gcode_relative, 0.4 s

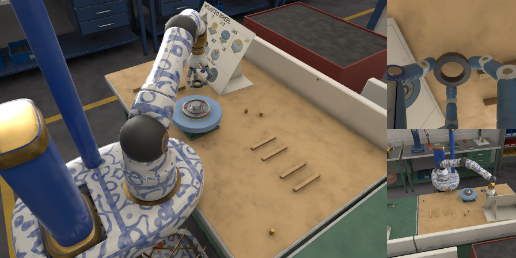R 494 445 45, 1 0 -100, -68 74 0, 52, tips 0 -34 146, 32 18 146, -27 15 146. Base. Camera -72 -432 759, 38 61 -70, 85 -53 0

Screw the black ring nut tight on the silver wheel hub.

G91 G1 X-48.6 Y-71.1 Z62.3 A0.2 B0.3 C22.4 S37.1
